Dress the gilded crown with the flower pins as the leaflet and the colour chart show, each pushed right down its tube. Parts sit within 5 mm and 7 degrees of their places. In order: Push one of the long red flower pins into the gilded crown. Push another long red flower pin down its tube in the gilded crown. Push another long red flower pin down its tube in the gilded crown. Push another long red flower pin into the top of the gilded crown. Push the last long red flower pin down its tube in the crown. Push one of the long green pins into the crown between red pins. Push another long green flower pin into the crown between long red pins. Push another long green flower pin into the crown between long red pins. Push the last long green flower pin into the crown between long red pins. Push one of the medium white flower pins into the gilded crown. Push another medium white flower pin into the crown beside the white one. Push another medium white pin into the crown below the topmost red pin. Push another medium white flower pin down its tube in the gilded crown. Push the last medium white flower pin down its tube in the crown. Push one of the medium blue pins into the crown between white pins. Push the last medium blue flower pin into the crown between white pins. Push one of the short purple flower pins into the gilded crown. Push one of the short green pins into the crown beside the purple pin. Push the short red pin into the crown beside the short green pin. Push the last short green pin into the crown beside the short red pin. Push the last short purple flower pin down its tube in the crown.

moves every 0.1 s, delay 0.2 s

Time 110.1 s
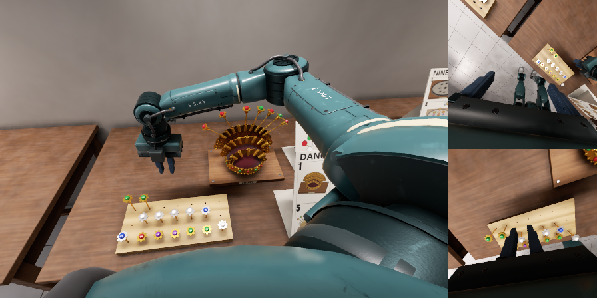C546 R455616338498600499600502505021e533546344 L399540286500600501581500558110e383505215 E464546

R469514480501496499500
R477510484
R487507491
R494504496500499501500
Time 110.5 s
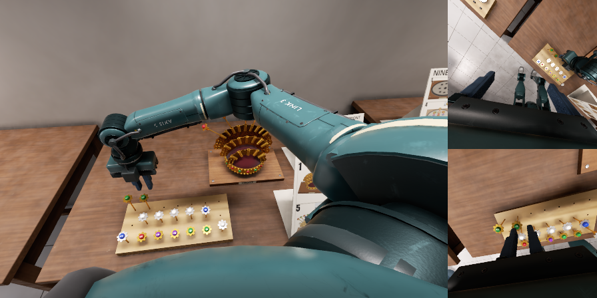C546 R441623329501600500599499513021e515551338 L399540286500600501581500558110e383505215 E464546

R498502499
R499501500
hold
hold
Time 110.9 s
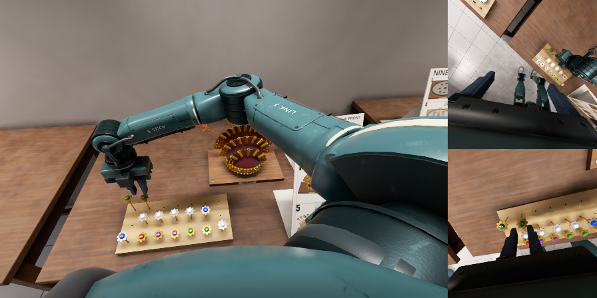C546 R438625327500600500599500514021e511552336 L399540286500600501581500558110e383505215 E464546

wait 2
R500509500
R500518501
R500519501500501499500
R500514500
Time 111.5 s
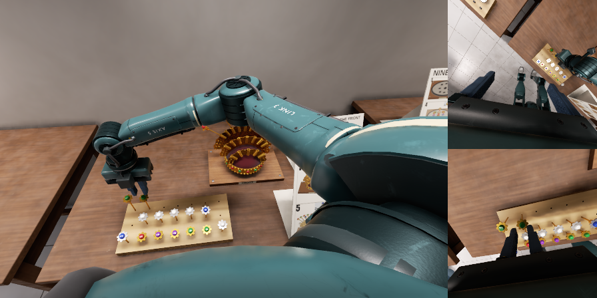C546 R438627327500600500599500514021e511553336 L399540286500600501581500559110e383505215 E464546

R500510500
R500507500
R500504500
hold
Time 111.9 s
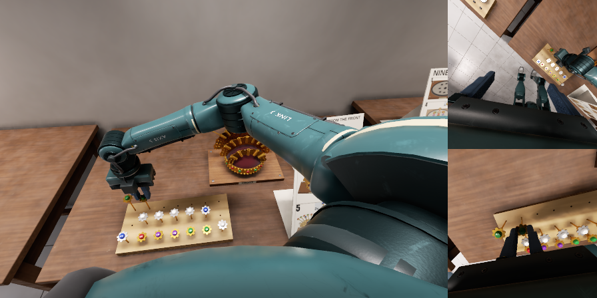C546 R438633328501600500599499513021e510556335 L399540286500600501581500559110e383505215 E464546

hold
R501502500500500500479
hold
hold
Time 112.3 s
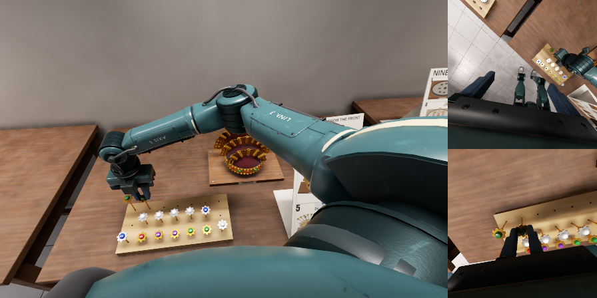C546 R438633328500600500599500513020e509557335 L399540286500600501581500559110e383505215 E464546

hold
R501499500
R501494500
R501484500
R501474500
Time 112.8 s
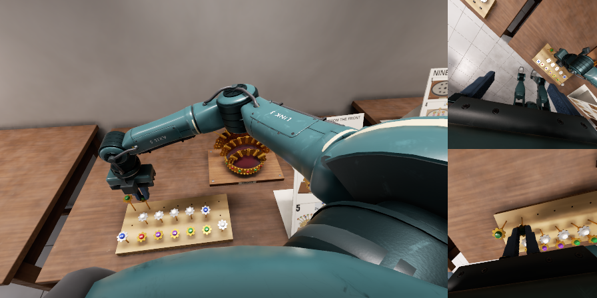C546 R438633327500600500599500513014e510556335 L399540286500600501581500559110e383505215 E464546

R507468507500500499500
R519468518
R529470527500500498500
R535474529
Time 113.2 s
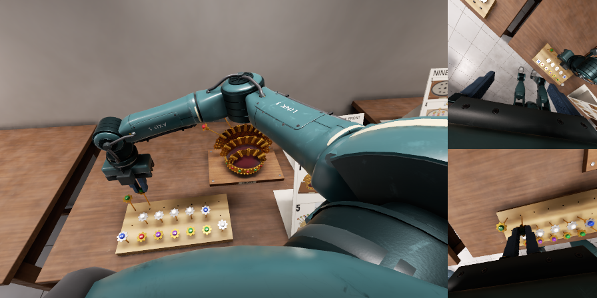C546 R440622330500600500599499513014e512551337 L399540286500600501581500559110e383505215 E464546

R537475527500500497500
R539476526500500497500
R540477524500500496500
R542478522501500496500
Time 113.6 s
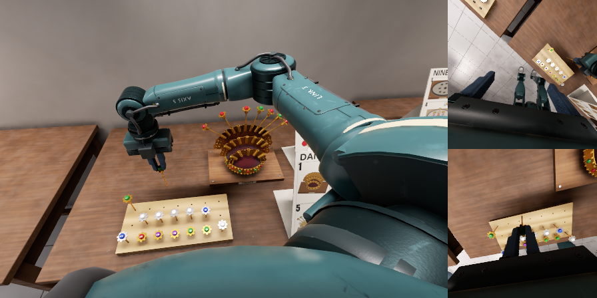C546 R455610341504600500599496512014e526544343 L399540286500600501581500558110e383505215 E464546

R544479521501500495500
R544480520500500495500e535485501
R544480522500501495500
R542481525501501495500
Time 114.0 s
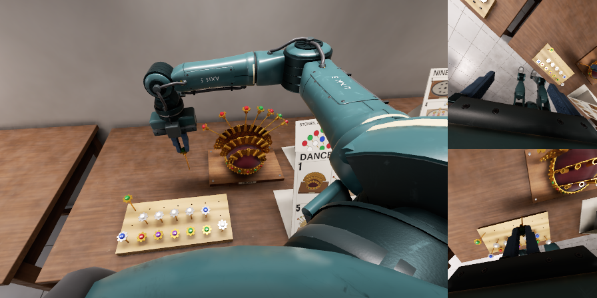C546 R473601351509600501599491512014e541539345 L399540286500600501581500558110e383506215 E464546

R540482529501500495500
R536481533501500496500
R533482536500500497500
R531483539500500497500
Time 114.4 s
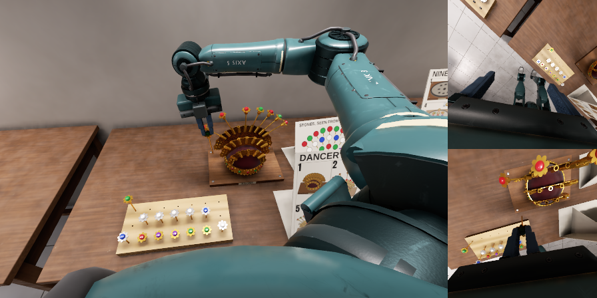C546 R491593362516599502598484511014e555535344 L399541286500600501581500559110e383506215 E464546

R528484539501500497500
R524485537
R519489531
R514494523501500499500
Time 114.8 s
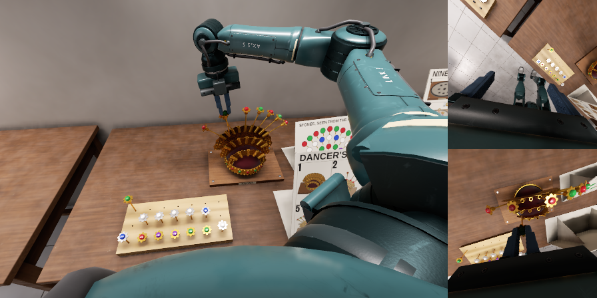C546 R504586378520598502597480511014e560533343 L399541286500600501581500559110e383506215 E464546

R509497515
R504500508
hold
hold
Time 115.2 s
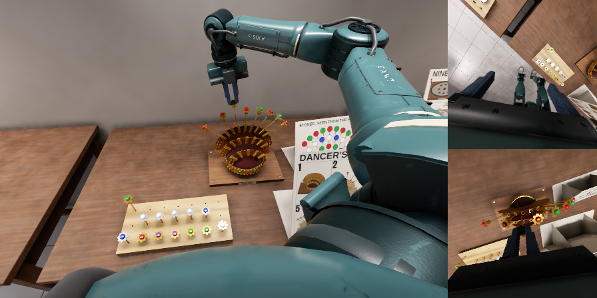C546 R510584387521598502597479511014e561532343 L399541286500600501581500559110e383506215 E464546

R500500500
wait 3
R501502501500501498500
R501504502499501497500
R501506501
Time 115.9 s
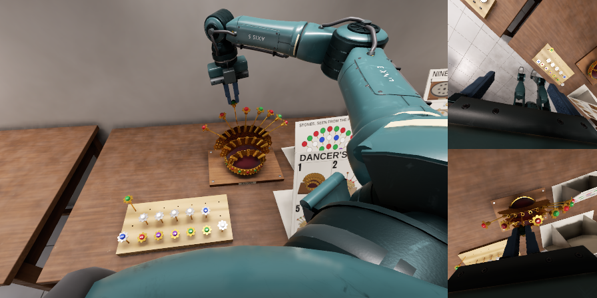C546 R510584387521598502597479511014e561532343 L399541286500600501581500559110e383506215 E464546

R501507500
R502511500500500498500
R500514500500500496500
R499514500501500496500
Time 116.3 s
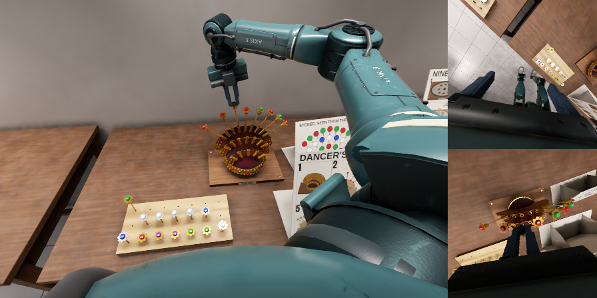C546 R510586388524597501597476510014e559532344 L399541286500600501581500558110e383506215 E464546

R500513500501500496500
R501510500
R501506500500500499500
hold
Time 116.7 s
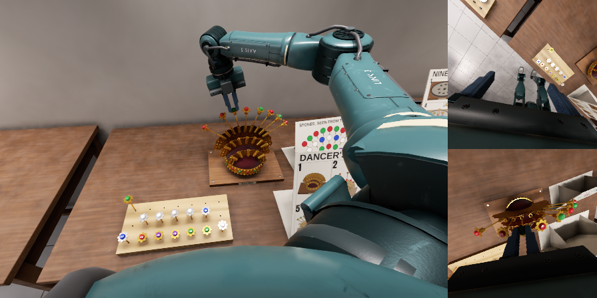C546 R510592388529596502595471510014e557534344 L399541286500600501581500559110e383506215 E464546

R501503500
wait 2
R502502501500500499510
R502502501500500499507e499497500
hold
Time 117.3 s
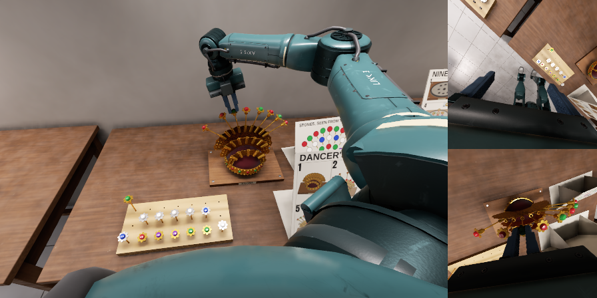C546 R510593388529596502595470510014e556535344 L399541286500600501581500558110e383506215 E464546

hold
R500500499
R498495499
R492491497499500501500
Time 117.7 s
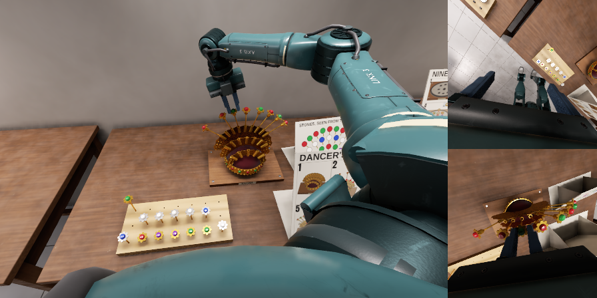C546 R510593388530595503595470510020e556534344 L399541286500600501581500559110e383506215 E464546

R484489491
R475495483500500501500
R465504476500500502500
R460511472499500502500
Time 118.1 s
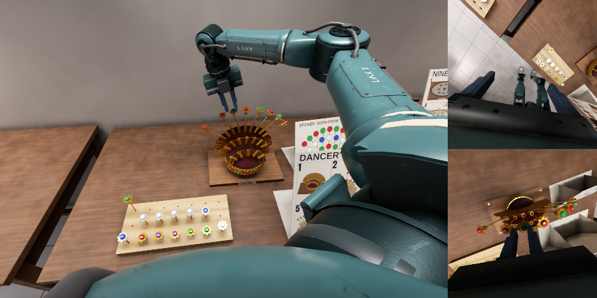C546 R507590386529596502595471510021e554533344 L399541286500600501581500559110e383506215 E464546

R458514469499500503500
R459515469500500503500
R459515469500499504500
R459516470499499505500
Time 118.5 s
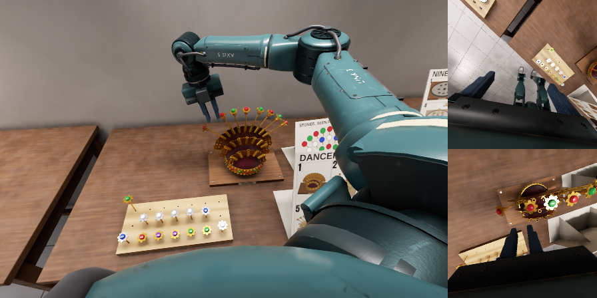C546 R491593375527596502596473510021e546535345 L399541286500600501581500559110e383506215 E464546

R459517470499500506500
R459518470499500507500e476506498
R459518470499499507500e476507496
R460519470499499507500
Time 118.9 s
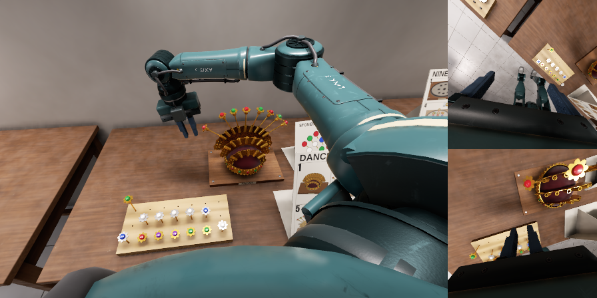C546 R473600362520598501597480511021e536539345 L399541286500600501581500559110e383506215 E464546

R460520470499500507500
R460520471500500507500
R461519471500500506500
R460520470500500505500
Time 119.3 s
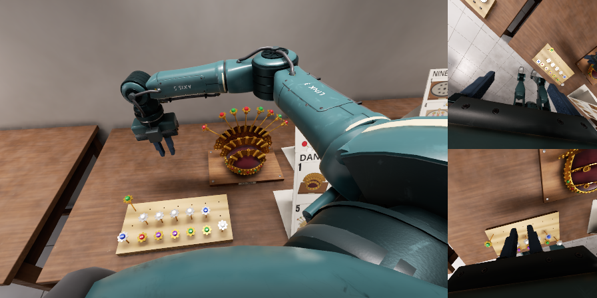C546 R456608349510599500599490513021e525543343 L399541286500600501581500558110e383506215 E464546

R460520470500500504500
R463520472499499503500
R466518474
R472516479500500502500
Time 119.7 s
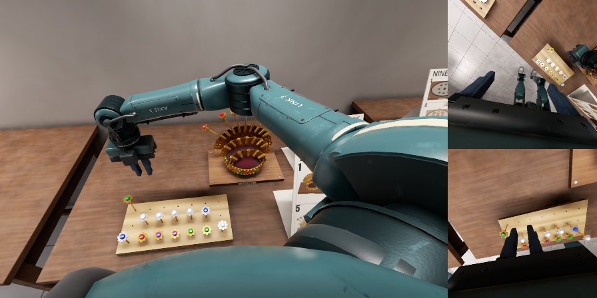C546 R439617336503600500599497513021e512548337 L399541286500600501581500559110e383506215 E464546

R480513485
R489508492
R494505496500500501500
hold
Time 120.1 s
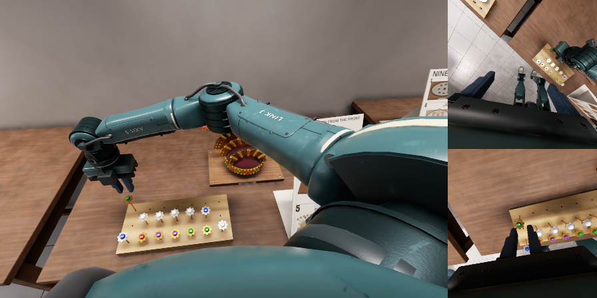C546 R427624327501600500599499513021e500553330 L399541286500600501581500559110e383506215 E464546

hold
hold
hold
hold
hold
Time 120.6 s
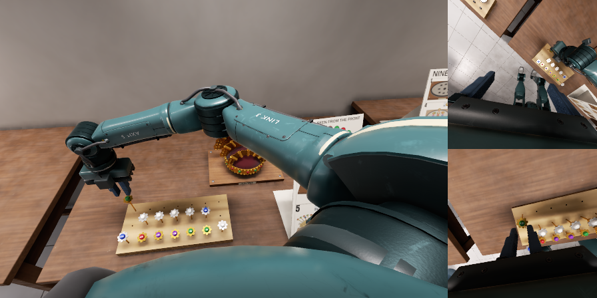C546 R425625326500600500599500513021e499554329 L399541286500600501581500558110e383506215 E464546

R500510501
R500519502
R500520502
R500514500
R500510499
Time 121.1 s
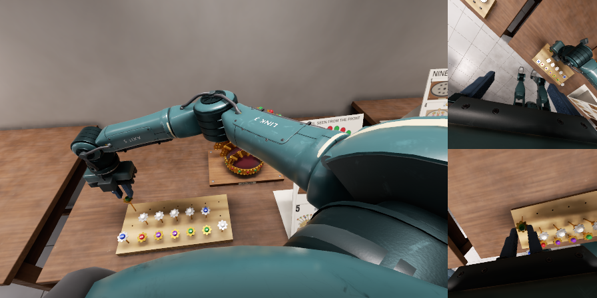C546 R425630327500600500599500513021e499556328 L399541286500600501581500559110e383506215 E464546

R500507500
hold
R500502500501500500500
hold
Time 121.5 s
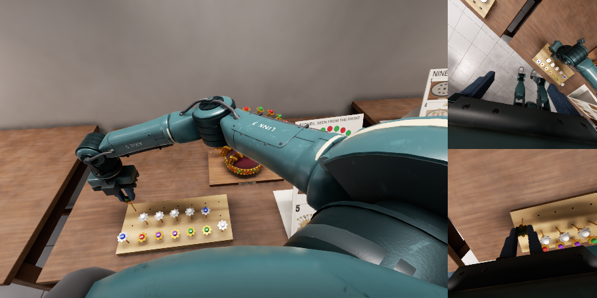C546 R425634327500600500599500513021e498559326 L399541286500600501581500559110e383506215 E464546

hold
hold
R500502501500500500479
hold
hold
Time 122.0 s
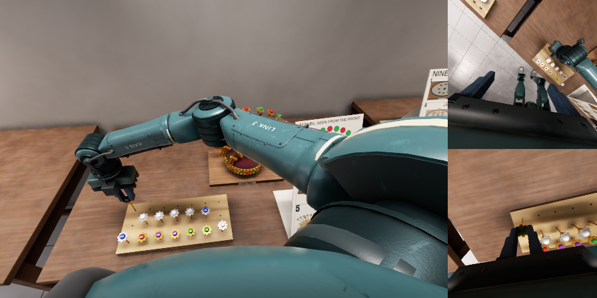C546 R425634327500600500599500513021e498558326 L399541286500600501581500559110e383506215 E464546

hold
R501501500
R501496500
R500489500
R500477501
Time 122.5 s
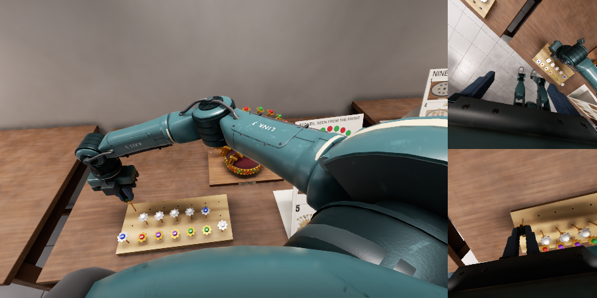C546 R425634327500600500599500513014e498558326 L399541286500600501581500559110e383506215 E464546

R504469504
R516467516500500497500
R529469529500500494500
R537472534500500491500
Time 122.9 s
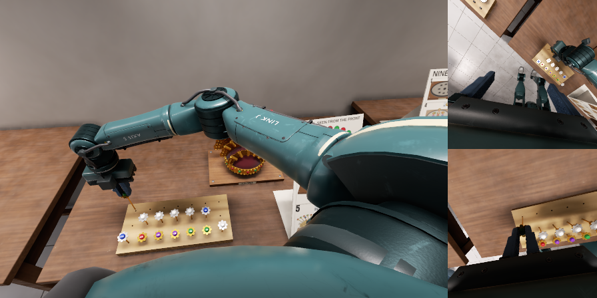C546 R426625328500600501599500513014e500554329 L399541286500600501581500559110e383506215 E464546

R540474534501500489500
R542474531502500487500
R545475531502500485500
R547476530502500482500
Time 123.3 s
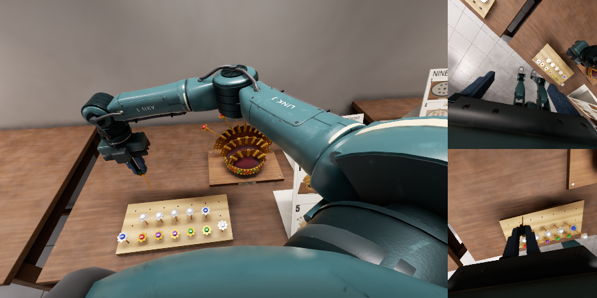C546 R440613341511599501598489513014e508546336 L399541286500600501581500558110e383506215 E464546

R547478530502501481500
R544480534502501482500
R542482539502500484500e503486502
R539485543502500486500e503486500
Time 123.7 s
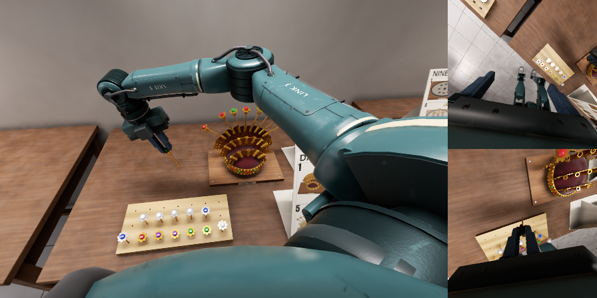C546 R460602353535594504593465511014e514540339 L399541286500600501581500559110e383506215 E464546

R535487544502500489500e500491500
R531490543501500492500e500498500
R527492539501500495500e501498500
R521496530501500496500e500502499
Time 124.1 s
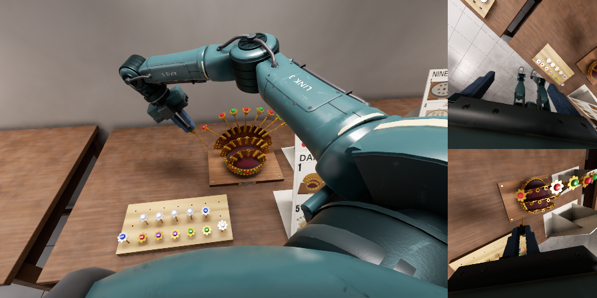C546 R477596371553585505584447510014e516535340 L399541286500600501581500559110e383506215 E464546

R514498521e499502499
R507500511
R504501505
R502501502501500500500
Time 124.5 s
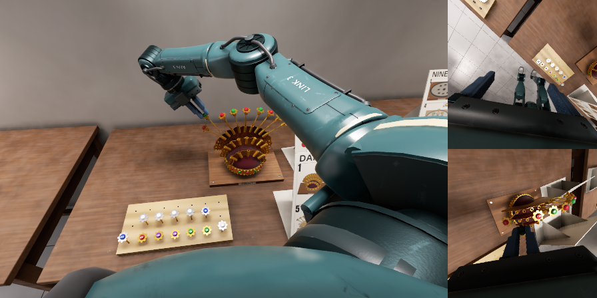C546 R486593384558581505581442509014e515535339 L399541286500600501581500558110e383506215 E464546

hold
hold
hold
hold
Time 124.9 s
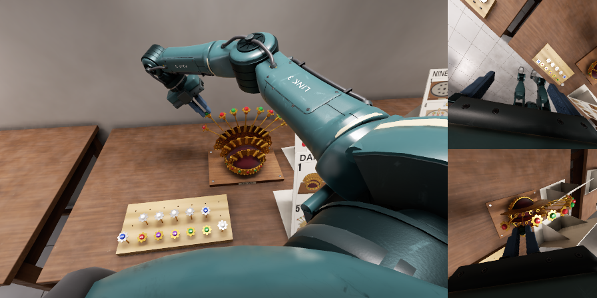C546 R487593385558581506581442509014e516535340 L399541286500600501581500559110e383506215 E464546

R501501500501499499500
R502502500502498498500
R503504500
R504506500501500499500
R505509501501500498500
